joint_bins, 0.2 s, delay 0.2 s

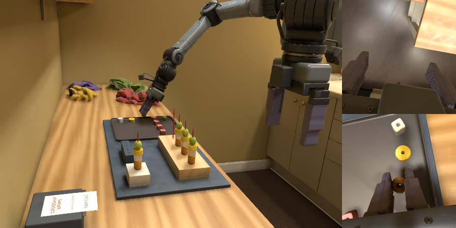R joints 79 73 -122 93 -18 -14 -75, 498 -489 68, 50 0 -87, -1 -100 0, 21. L joints -36 122 25 123 -64 14 143, 390 371 293, 0 0 -100, 0 -100 0, 94. Torso joints 711. Base. Camera 746 806 471, -27 -92 -30, -96 27 4

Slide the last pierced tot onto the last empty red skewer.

133 131 135 155 111 107 141 56 128 128 128 128 128 128 128 255 128 128 128 128
